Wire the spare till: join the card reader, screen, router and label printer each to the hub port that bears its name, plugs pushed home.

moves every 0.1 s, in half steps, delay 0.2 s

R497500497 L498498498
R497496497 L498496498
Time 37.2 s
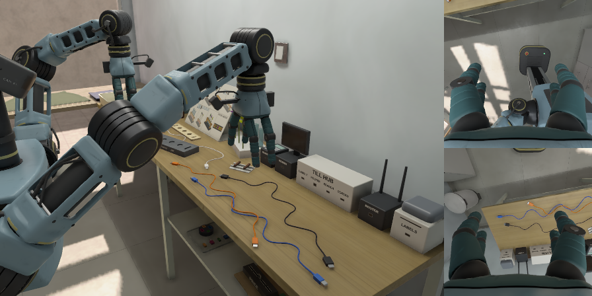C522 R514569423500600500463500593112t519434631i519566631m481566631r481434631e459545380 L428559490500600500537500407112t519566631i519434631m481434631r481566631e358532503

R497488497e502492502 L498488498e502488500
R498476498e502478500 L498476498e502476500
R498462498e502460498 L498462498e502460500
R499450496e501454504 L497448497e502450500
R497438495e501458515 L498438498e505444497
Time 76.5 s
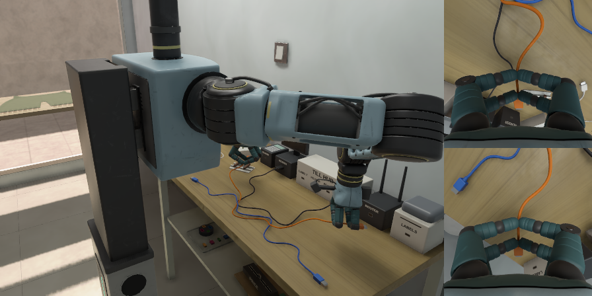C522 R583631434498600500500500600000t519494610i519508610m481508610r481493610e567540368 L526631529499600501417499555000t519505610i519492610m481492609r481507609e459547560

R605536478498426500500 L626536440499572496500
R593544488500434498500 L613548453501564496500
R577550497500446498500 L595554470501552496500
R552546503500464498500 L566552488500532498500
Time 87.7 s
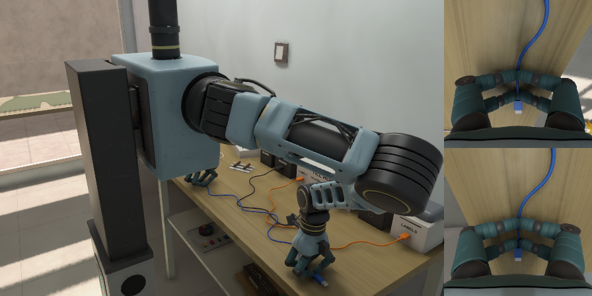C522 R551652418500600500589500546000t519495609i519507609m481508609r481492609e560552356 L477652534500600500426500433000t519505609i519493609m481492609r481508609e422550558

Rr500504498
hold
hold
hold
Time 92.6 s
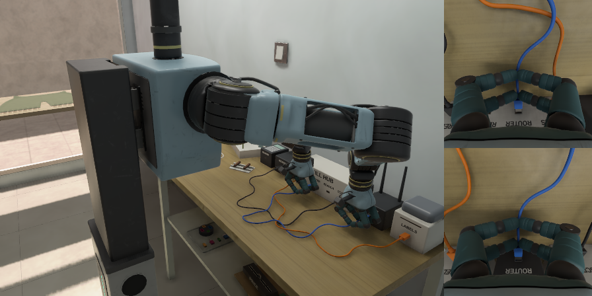C522 R595645458505600503449500586000t519495610i519507610m481508609r481492609e571551394 L565645507505600505452498588000t519505609i519492609m481492609r481508609e497559531

hold
R500498500 L498498498
R503498503 L500498498
R507498506 L502498500
R510498508 L503498503
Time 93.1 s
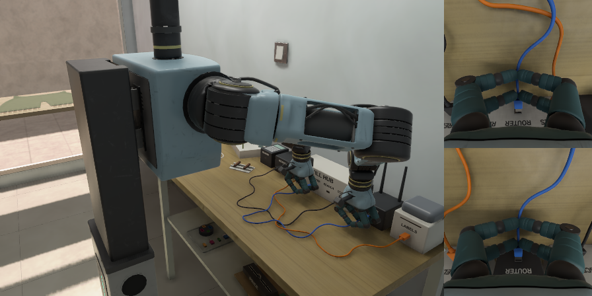C522 R595645458505600503449500586000t519495610i519507610m481508609r481492609e571551394 L565645507505600505452498588000t519505609i519492609m481492609r481508609e497559531

R512498509 L507498506
R514498509 L508498508
R515498507t500504498i500495497 L512500509
R512498509i500494496 L514500511
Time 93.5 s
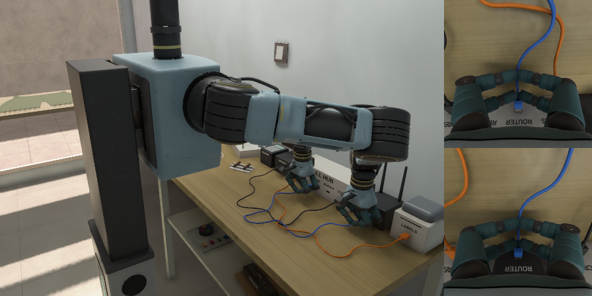C522 R597645459505600503449500586000t519495610i519507610m481508609r481492609e570552396 L566645507505600505452498588000t519505609i519492609m481492609r481508609e497559530

Rt500504497 L514500511
L512498509
hold
L507500506
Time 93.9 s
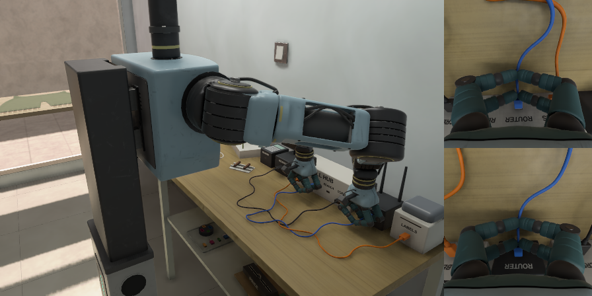C522 R598645460505600503449500586000t519495610i519507610m481508609r481492609e570553397 L568645509505600505452498588000t519505609i519492609m481492609r481508609e498560528

hold
R505500503
hold
hold
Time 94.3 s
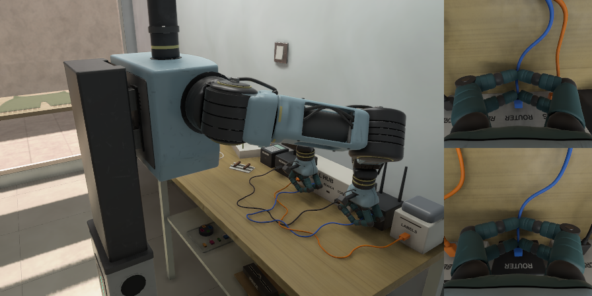C522 R598645460506600503449500586000t519495610i519507610m481508609r481492609e570553397 L568645509505600505452498588000t519505609i519493609m481492609r481508609e499560527

R502500502 L500500502
R496500499 L496500501
hold
L498498502
L498498502
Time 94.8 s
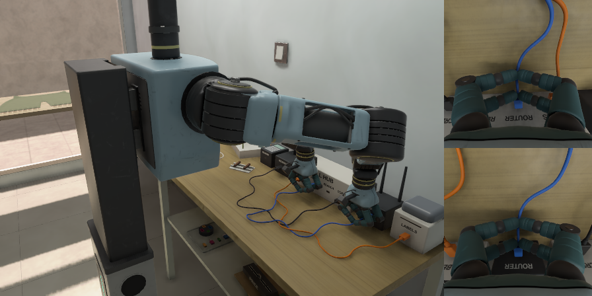C522 R598645460506600503449500586000t519495610i519507610m481508609r481492609e570552396 L568645509505600505452498588000t519505609i519493609m481492609r481508609e498560528

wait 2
R498498500t500502498i500496497m500497498r500503498 Lt500498498i500504497m500503498r500497498
Rt500496499i500502498m500502499r500498499 L496498501t500504499i500498498m500498499r500502499
Rt500490499i500508499m500508500r500492500 Lt500511500i500492500m500492500r500508500
Rt500488499i500510499m500509500r500491500 Lt500512500i500490500m500491500r500510500
R496498499i500509500m500509500r500492500 Lm500492500
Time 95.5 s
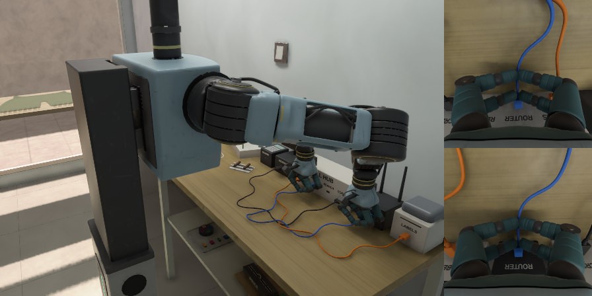C522 R598645460505600503449500586002t519491609i519509609m481510609r481490609e570552396 L568645509505600505452498588002t519509609i519491608m481489609r481510608e498560528

R494496499t500495500m500505500 L496496499i500495500
R490482498m500502500r500498500 L490482498m500498500
R480464496500504500500e505476489 L482466498500498500500e495474521
R454444496500526502500e506462481 L455442500500486500500
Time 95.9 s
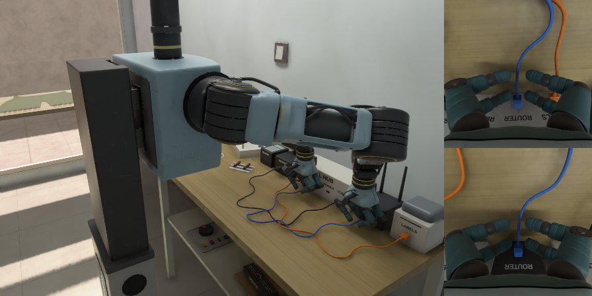C522 R597644460506600503449500586020t519482609i519518609m481518609r481482609e570552395 L567643509505600505452498588019t519518609i519483609m481482609r481518609e498559529

R425434496500552502500e506456475 L425426508500470502500
R400436500499574504500e504464482 L393426519498456502500
R383448511499586504500e502472498 L374438531497450503500
R377462528499590504500e501486523 L368456550495448503500
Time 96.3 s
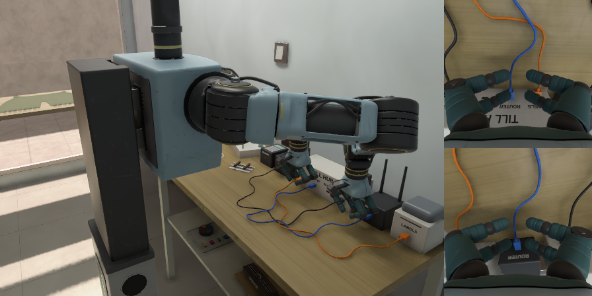C522 R585633459505600502478499598020t519482609i519518609m481518609r481482609e571545391 L554632510504600505437499578019t519518609i519482609m481482609r481518609e491550540

R377474546499590504500 L367468565495448503500
R380484561499590504500 L370478578495448503500
R384488570501590504500 L373484582497448503500
R387492575501590504500 L374488587497448503500
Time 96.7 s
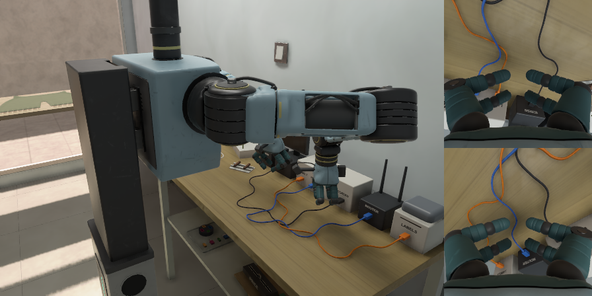C522 R564629468504600499532500595020t519482609i519518609m481518609r481482609e571543397 L532626522503600504417500555019t519518609i519482609m481482609r481518609e472545555

R390492580503590505500e480516592 L374488587497448503500e358484532
R391496582503590503500e473516594 L376490587497448503500
R395496583503590503500e464520597 L376490587497448503500
R400498582503588503500e460524589 L378492590498448502500
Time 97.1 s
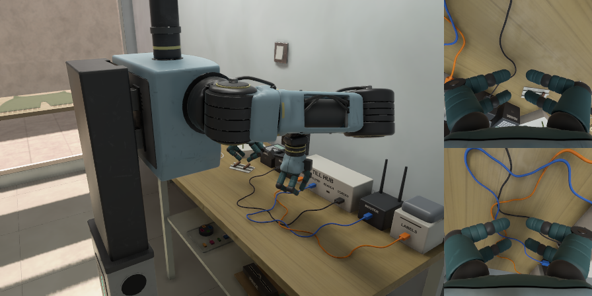C522 R545628482502600498577500564020t519482609i519518609m481518609r481482609e568546413 L511624537501600502404501527019t519518609i519482609m481482609r481518609e446543562

R407496578503582503500e454522586 L378492590498448502500
R425498561504562501500 L382494588498448502500
R447498544504542501500 L390494582498452502500
R472500523 L411496566500462502500
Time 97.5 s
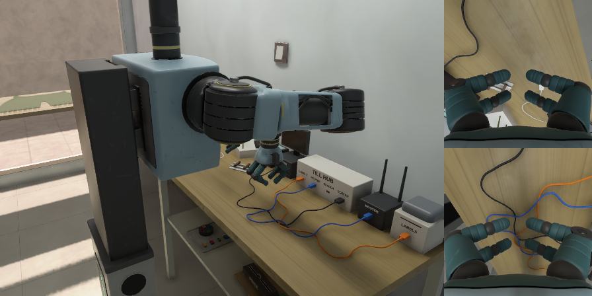C522 R530627495500600499597500524020t519482609i519518609m481518609r481482609e561550428 L490623553501600500400501496019t519518609i519482609m481482609r481518609e420542559

R490500508502508500500 L437496545502476502500
L466498525502488502500
hold
hold
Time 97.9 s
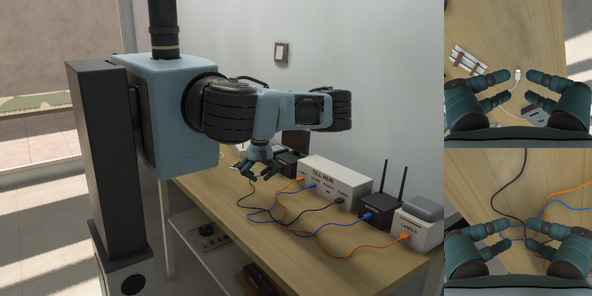C522 R527628497500600500598500518020t519482609i519518609m481518609r481482609e559551431 L480623561500600500402500482019t519518609i519482609m481482609r481518609e408542553

R498498498
hold
hold
hold
R501500496 L501498496
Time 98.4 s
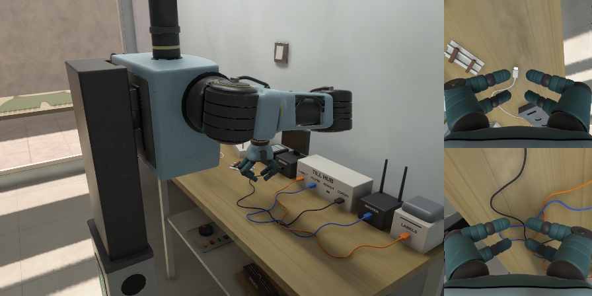C522 R527628497500600500598500519020t519482609i519518609m481518609r481482609e559551431 L480623561500600500402500482019t519518609i519482609m481482609r481518609e408542553

R501500494 L501498494
hold
R501498496
hold
hold
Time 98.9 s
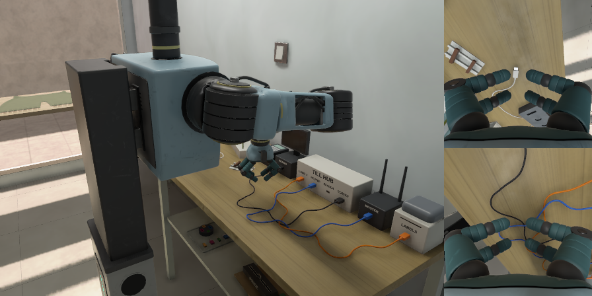C522 R528628497500600500598500519020t519482609i519518609m481518609r481482609e559551430 L480623560500600500402500482019t519518609i519482609m481482609r481518609e408542553

hold
B500502500
B500507500
B500515500
B501524500
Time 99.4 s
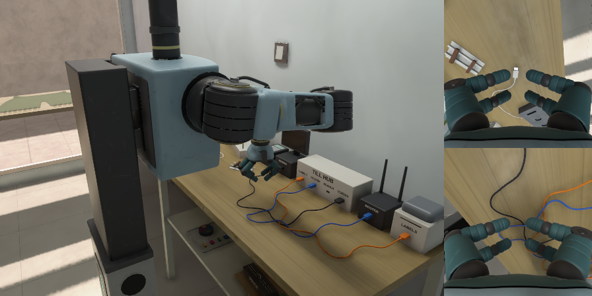C522 R527627498500600500598500519020t519482609i519518609m481518609r481482609e558551431 L479622562500600500402500482019t519518609i519482609m481482609r481518609e407542554

B501533500
B501541499
L498500502 B501547499
B501552499
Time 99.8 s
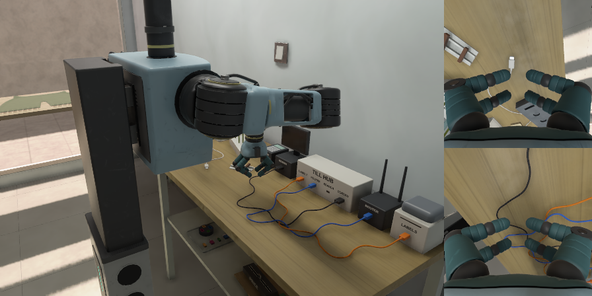C522 R520628511500600500598500518020t519482609i519518609m481518609r481482609e552551443 L472623575500600500402500482019t519518609i519482609m481482609r481518609e401542565

B501556500
B501558500
B501559500
B501559499
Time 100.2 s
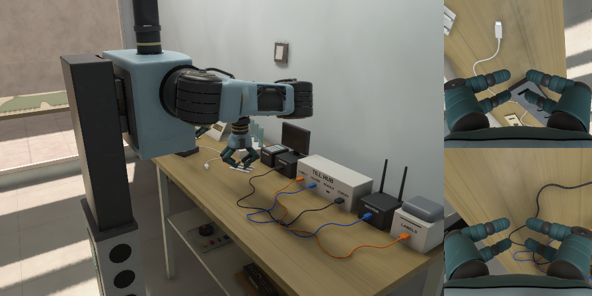C522 R508628532500600500598500518020t519482609i519518609m481518609r481482609e540551463 L460623596500600500402500482019t519518609i519482609m481482609r481518609e390542585

B501558499
B501555499
B501551500
B501546500
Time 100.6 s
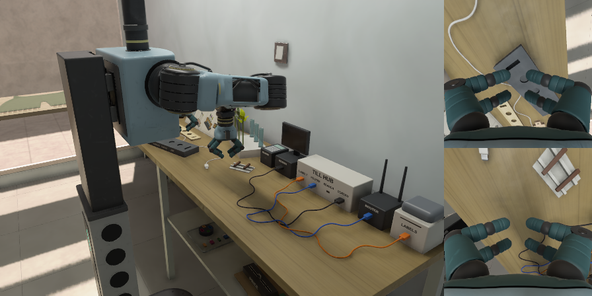C522 R497628551500600500598500518020t519482609i519518609m481518609r481482609e528551484 L450623614500600500402500482019t519518609i519482609m481482609r481518609e378542607

B501539499
B501531499
B501523500
B500515500
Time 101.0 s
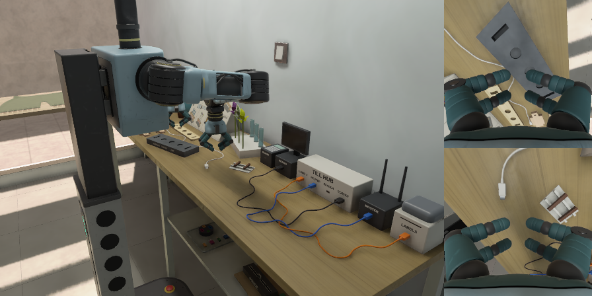C522 R488628567500600500598500518020t519482609i519518609m481518609r481482609e520550498 L441623630500600500402500482019t519518609i519482609m481482609r481518609e370542622

hold
hold
hold
hold
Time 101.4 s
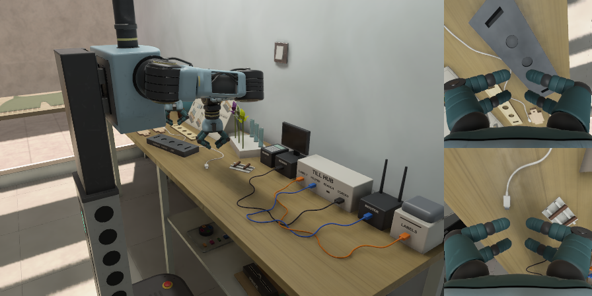C522 R487628568500600500598500518020t519482609i519518609m481518609r481482609e518550501 L440623632500600500402500482019t519518609i519482609m481482609r481518609e368542625

hold
hold
hold
hold
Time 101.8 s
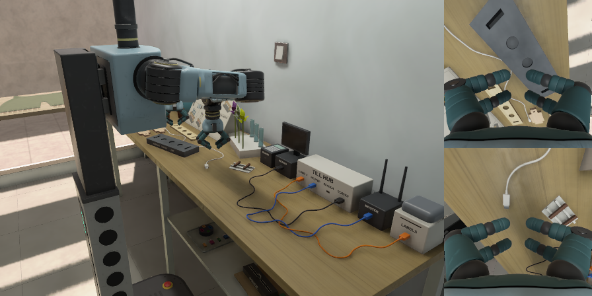C522 R487628568500600500598500518020t519482609i519518609m481518609r481482609e518551502 L440623632500600500402500482019t519518609i519482609m481482609r481518609e368542625

hold
R494506507500504500500
R485516521500510500500
R474534543500520500500
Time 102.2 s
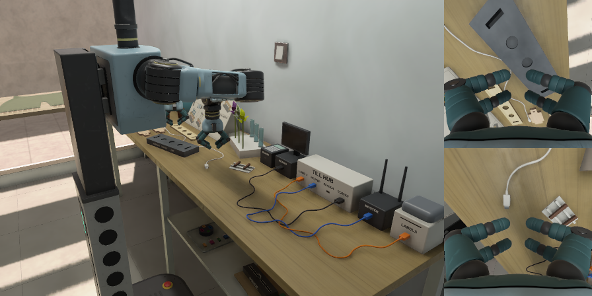C522 R487628569500600500599500517020t519482609i519518609m481518609r481482609e518551502 L440623632500600500402500482019t519518609i519482609m481482609r481518609e368542625

R464550560500528500500
R461568563502534498500
R465578558502534498500
R475570538502526498500
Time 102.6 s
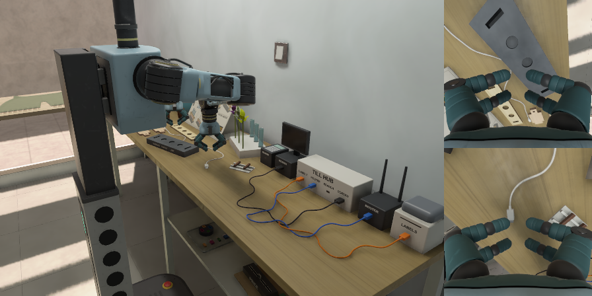C522 R482636578500600499600501503020t519482609i519518609m481518609r481482609e509557510 L440623632500600500402500482019t519518609i519482609m481482609r481518609e368542625

R487552520502518498500
R495530505
hold
hold
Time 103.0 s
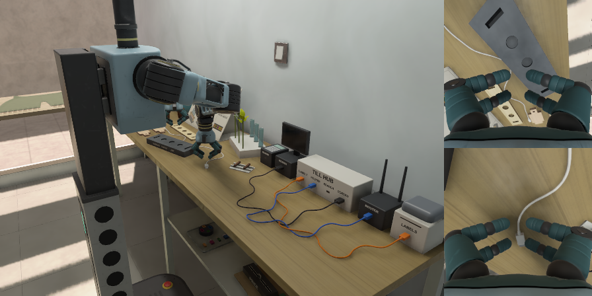C522 R479646583500600499599500490020t519482609i519518609m481518609r481482609e501564515 L440623632500600500402500482019t519518609i519482609m481482609r481518609e368542625

hold
hold
R501508496502506500500
R503516495500512500500
R506524493500514500500
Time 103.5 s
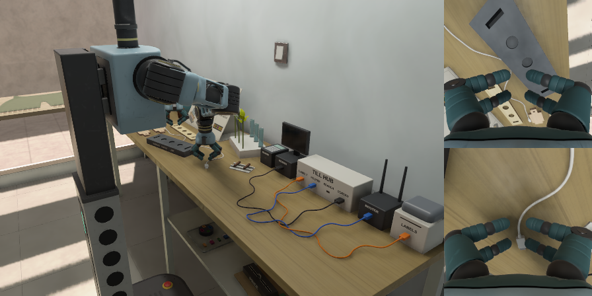C522 R479647583500600500599500490020t519482609i519518609m481518609r481482609e500564515 L440623632500600500402500482019t519518609i519482609m481482609r481518609e368542625

R503526495500512500500e489508504
R501522494
R500514498
R500506498
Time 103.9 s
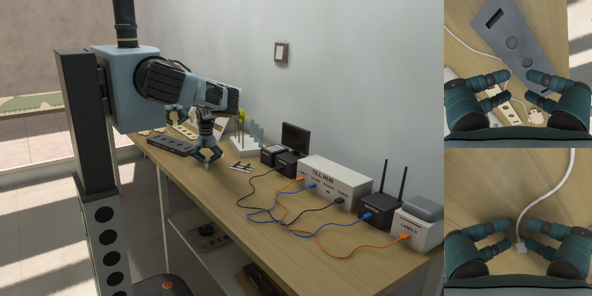C522 R480651583500600500598500482020t519482609i519518609m481518609r481482609e499566515 L440623632500600500402500482019t519518609i519482609m481482609r481518609e368542625

R498502498
hold
hold
Rt500505500i500495500m500495500r500505500
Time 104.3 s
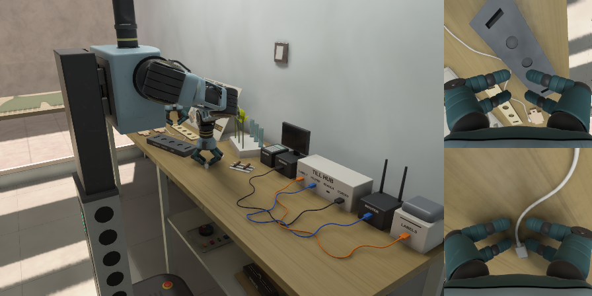C522 R480652583500600500598500482020t519482609i519518609m481518609r481482609e499566515 L440623632500600500402500482019t519518609i519482609m481482609r481518609e368542625

hold
hold
Rt500504500i500496500m500495500r500505500
R500500498t500504501i500496501m500496501r500504501
Rt500504501i500496501m500496501r500504501
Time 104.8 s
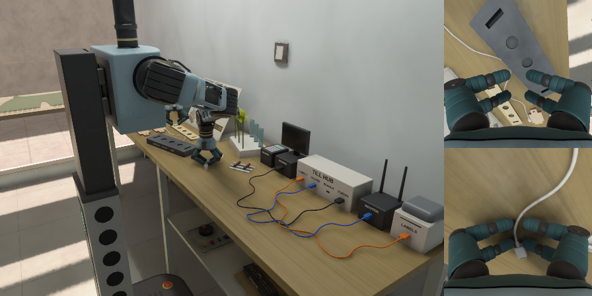C522 R480652583500600500598500482010t519487608i519513608m481513609r481487608e499566515 L440623632500600500402500482019t519518609i519482609m481482609r481518609e368542625

Rt500504501i500496501m500496501r500504501
Rt500505500i500495500m500495500r500499500
Rt500505500i500495500m500495500
Rt500505500i500495500m500500499
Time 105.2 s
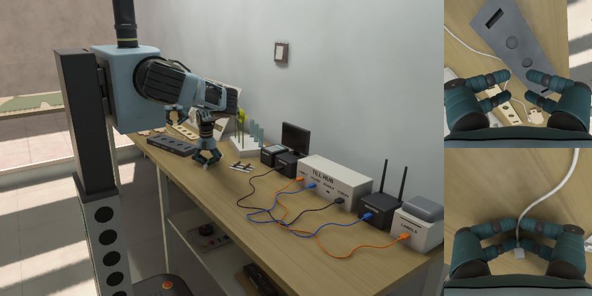C522 R480652583500600500598500482000t519493609i519509609m481509609r481491609e499566515 L440623632500600500402500482019t519518609i519482609m481482609r481518609e368542625

Rt500505500i500495500m500501500
Rt500506500
Rt500502498i500497498m500497499r500503499
Rt500503496i500494495m500493497r500505497
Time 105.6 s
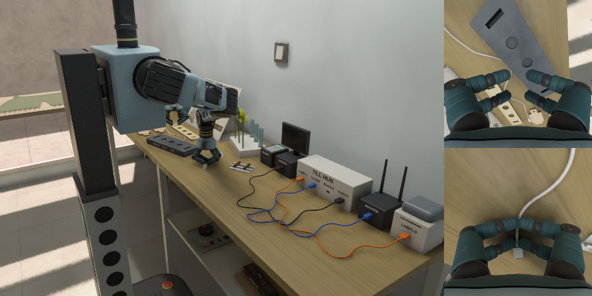C522 R480652583500600500598500482000t519495611i519508611m481508609r481489609e499566515 L440623632500600500402500482019t519518609i519482609m481482609r481518609e368542625

Rt500504495i500492494m500492496r500507496
Rt500504497i500494496m500495497r500504498
hold
hold
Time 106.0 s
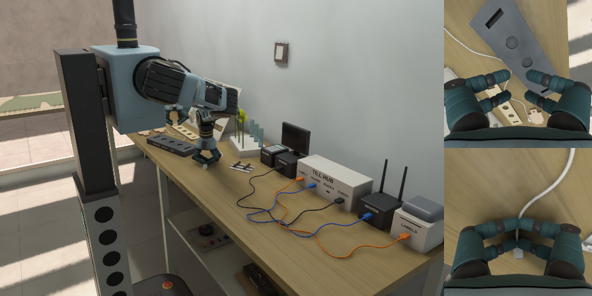C522 R480652583500600500598500482000t519495609i519507609m481506609r481490608e499566515 L440623632500600500402500482019t519518609i519482609m481482609r481518609e368542625

hold
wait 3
R499492496
R497478495
R493450492
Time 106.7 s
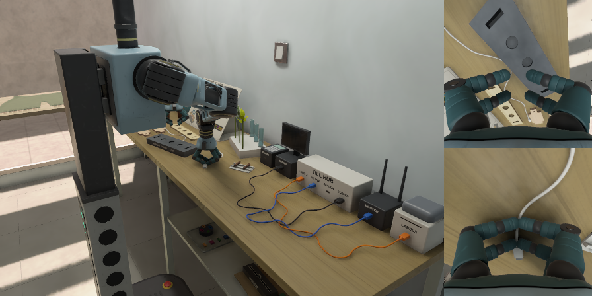C522 R480652583500600500598500482000t519495610i519508610m481506609r481490609e499566515 L440623632500600500402500482019t519518609i519482609m481482609r481518609e368542625

R490424488
R488402481500494500500
R485388474500484500500e542442487
R484382464500478500500e546434479
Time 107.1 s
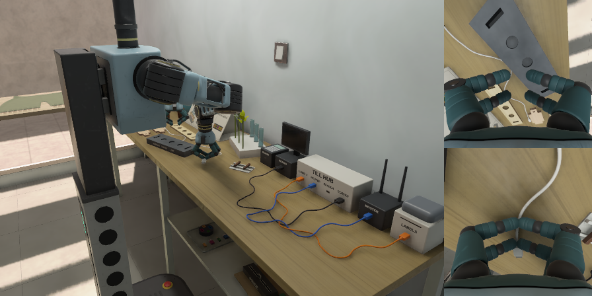C522 R478638581500600501599500483000t519495610i519508610m481506609r481490609e505561513 L440623632500600500402500482019t519518609i519482609m481482609r481518609e368542625

R484384453498474500500e542434479
R484394435498472500500e544442467
R483410418498472502500e547450455
R492436398498472502500
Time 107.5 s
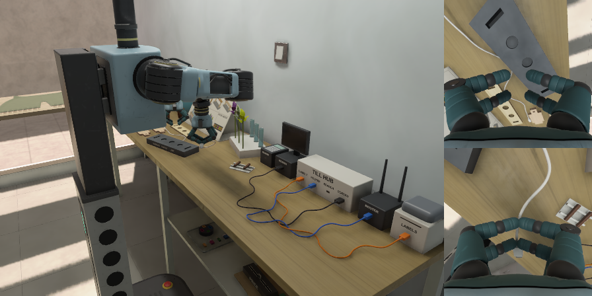C522 R475619573501600501600499499000t519495610i519508610m481506609r481490609e513549509 L440623632500600500402500482019t519518609i519482609m481482609r481518609e368542625

R503460386498472502500
R519480379498472500500
R533492378498472500500
R549502382496474501500e544484395
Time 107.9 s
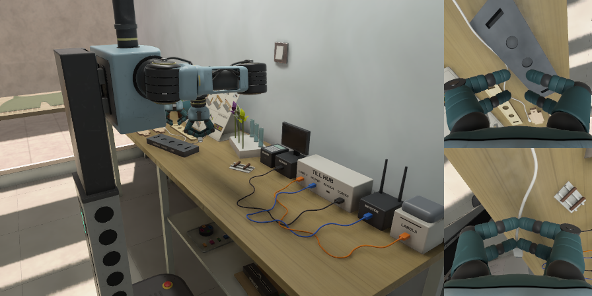C522 R476612556500600502599499513000t519495610i519508610m481506609r481490609e522544496 L440623632500600500402500482019t519518609i519482609m481482609r481518609e368542625

R560510386496474501500
R567516392498472502500
R571518395498472500500
R572520397498472500500
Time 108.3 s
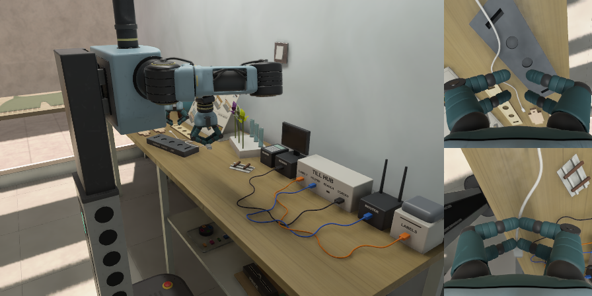C522 R486613537500600501596500529000t519495610i519508610m481506609r481490609e530542476 L440623632500600500402500482019t519518609i519482609m481482609r481518609e368542625

R574520398498472500500
R574518398498472500500e486488368
R574518396498472500500
R576518396498472500500
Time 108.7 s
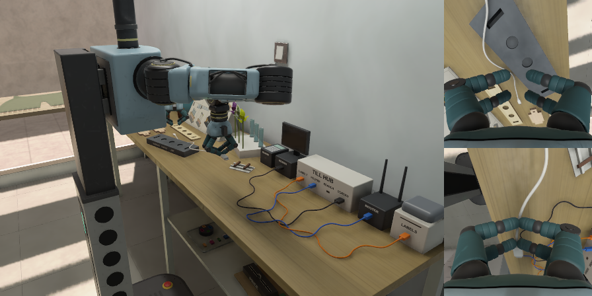C522 R500617517500600501588500547000t519495610i519508610m481506609r481490609e530541452 L440623632500600500402500482019t519518609i519482609m481482609r481518609e368542625

R576518398498472500500
R576516398498474500500
R574516398498474498500
R568516405498476498500
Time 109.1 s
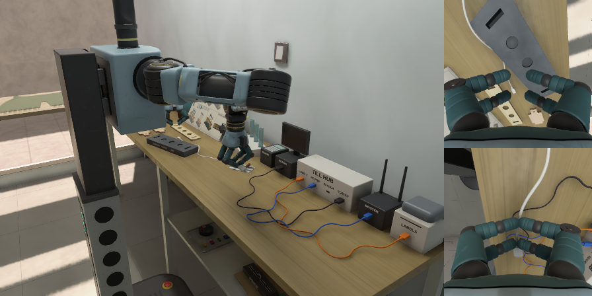C522 R513620500499600501580500561000t519495610i519508610m481506609r481490609e522541430 L440623632500600500402500482019t519518609i519482609m481482609r481518609e368542625

R562514415498478500500
R547510437498482500500
R532506458498488500500
R515504479
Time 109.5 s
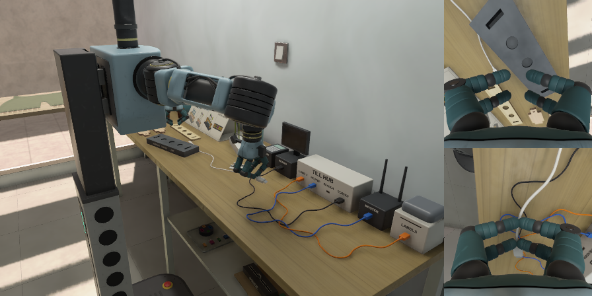C522 R523622487499600501571500570000t519495610i519508610m481506609r481490609e511542416 L440622632500600500402500482019t519518609i519482609m481482609r481518609e368542625

hold
R499500496
hold
hold
hold
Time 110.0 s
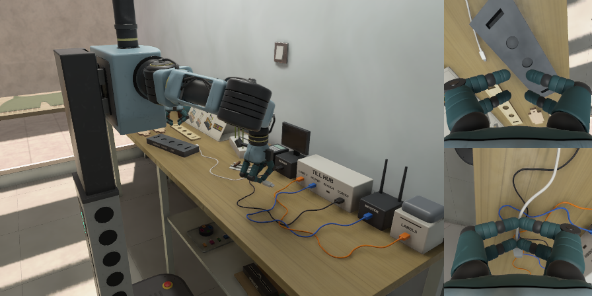C522 R525623485500600500570500571000t519495610i519508610m481506609r481490609e510542414 L440623632500600500402500482019t519518609i519482609m481482609r481518609e368542625

hold
R500500500
R500500502
hold
hold
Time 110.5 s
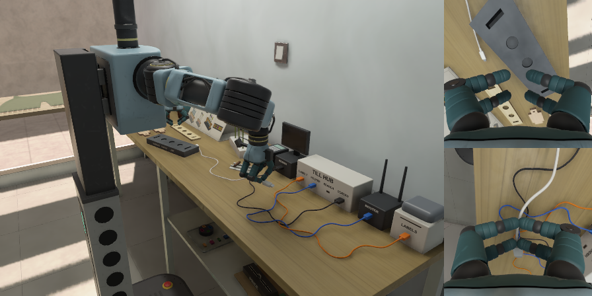C522 R525623485500600500570500571000t519495610i519508610m481506609r481490609e510542414 L440623632500600500402500482019t519518609i519482609m481482609r481518609e368542625

hold
R507500489500498500500
R517500479500494500500
R537502461498478500500
R554504449497462497500
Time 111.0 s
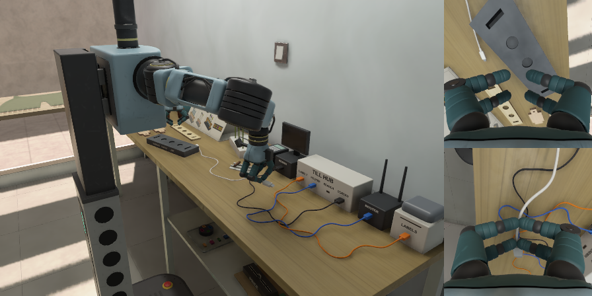C522 R525623484500600500570500572000t519495610i519508610m481506609r481490609e509542414 L440623632500600500402500482019t519518609i519482609m481482609r481518609e368542625

R574508436497448497500
R587510433495442497500
R595512439495438497500
R600514455495436495500
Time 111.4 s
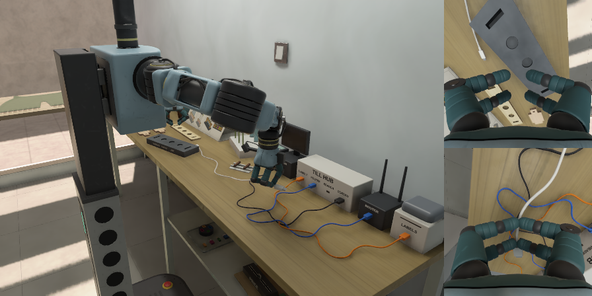C522 R538624474501600498548501588000t519495610i519508610m481506609r481490609e506542411 L440622632500600500402500482019t519518609i519482609m481482609r481518609e368542625

R598518491495436495500e545492537
R590522530495436493500e562490561
R574524566495436493500
R559530587495436493500
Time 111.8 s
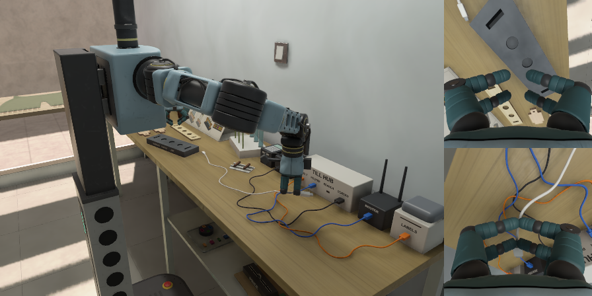C522 R553627470503600497516503599000t519495610i519508610m481506609r481490609e511541416 L440622632500600500402500482019t519518609i519482609m481482609r481518609e368542625

R549540593497436493500
R546552588500438492500
R542562571502446492500
R535564553501458494500
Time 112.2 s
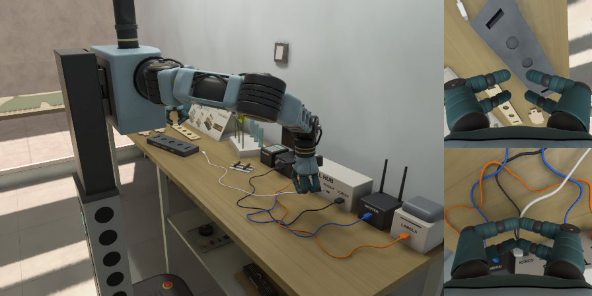C522 R565634485508600497474505596000t519495610i519508610m481506609r481490609e523542431 L440623632500600500402500482019t519518609i519482609m481482609r481518609e368542625

R525554534501474496500
R516538520
R508520510
hold
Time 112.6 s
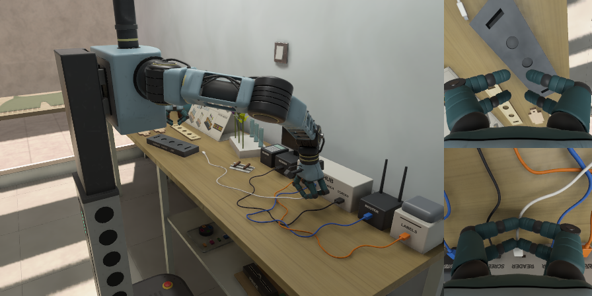C522 R571644493510599499456506589000t519495610i519508610m481506609r481490609e527547441 L440623632500600500402500482019t519518609i519482609m481482609r481518609e368542625

hold
hold
hold
R504500501
